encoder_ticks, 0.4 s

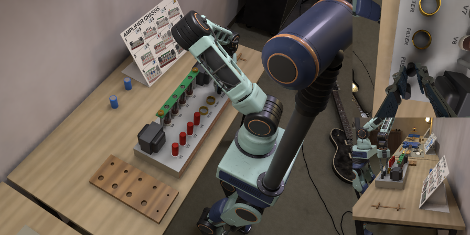R joints -7 48 -66 126 63 51 143, 297 -279 930, 1 0 -100, 89 45 1, 21. Torso joints 417. Base. Camera -76 718 2040, 32 -52 -79, -85 -52 0
1969,2599,1297,3480,2768,2626,3678,21,417,0,0,2048

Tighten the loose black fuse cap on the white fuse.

1950,2644,1253,3476,2808,2680,3962,10,415,0,0,2048
